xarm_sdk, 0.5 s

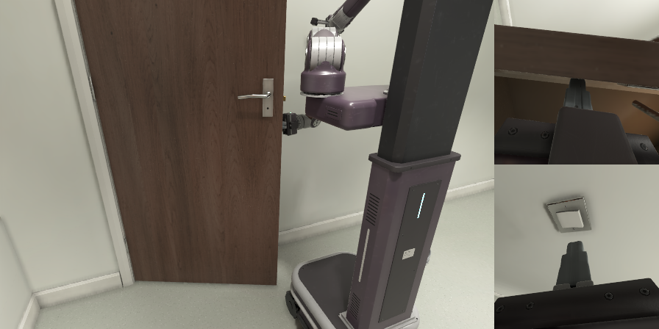R 512 -122 1239, 91 -32 -25, 23 -10 97, 0. L 409 195 866, -6 100 -6, 9 7 99, 0. Camera -693 715 1199, 87 -32 -39, -35 -94 -1
right.set_servo_cartesian([511.5, -122.2, 1239.2, 104.7, -0.9, 70.6])
right.set_gripper_position(0)
left.set_servo_cartesian([408.7, 195.3, 866.4, 93.5, -5.5, -177.0])
left.set_gripper_position(0)

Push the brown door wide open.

right.set_servo_cartesian([510.9, -120.8, 1239.6, 104.6, -0.9, 70.6])
right.set_gripper_position(2)
left.set_servo_cartesian([293.6, 266.0, 859.6, 90.0, -10.2, -156.5])
left.set_gripper_position(2)
